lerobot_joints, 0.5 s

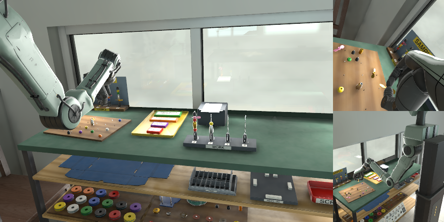R joints -2 22 93 29 -85 -41, 671 134 95, 4 5 -100, 66 75 7, 0, tips 22 44 129, 25 66 131, 8 53 81, -14 50 72. Torso joints 672. Base. Camera -364 -591 466, 88 35 -32, 35 -94 -6
{"j1.pos": -1.9, "j2.pos": 22.3, "j3.pos": 92.9, "j4.pos": 28.6, "j5.pos": -85.2, "j6.pos": -41.5, "grip.pos": 0, "thumb_x.pos": 22.1, "thumb_y.pos": 44.0, "thumb_z.pos": 128.6, "index_x.pos": 24.7, "index_y.pos": 65.8, "index_z.pos": 131.0, "middle_x.pos": 8.5, "middle_y.pos": 52.7, "middle_z.pos": 81.0, "ring_x.pos": -13.6, "ring_y.pos": 49.7, "ring_z.pos": 71.5, "t1.pos": 672.1, "forward.pos": 0.0, "left.pos": 0.0, "turn_left.pos": 0.0}

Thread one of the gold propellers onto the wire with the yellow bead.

{"j1.pos": 10.0, "j2.pos": 19.1, "j3.pos": 101.5, "j4.pos": 28.8, "j5.pos": -91.0, "j6.pos": -40.0, "grip.pos": 0, "thumb_x.pos": 22.4, "thumb_y.pos": 47.0, "thumb_z.pos": 127.4, "index_x.pos": 25.6, "index_y.pos": 62.8, "index_z.pos": 129.4, "middle_x.pos": 8.4, "middle_y.pos": 52.6, "middle_z.pos": 81.6, "ring_x.pos": -13.6, "ring_y.pos": 49.2, "ring_z.pos": 72.0, "t1.pos": 672.1, "forward.pos": 0.0, "left.pos": 0.0, "turn_left.pos": 0.0}
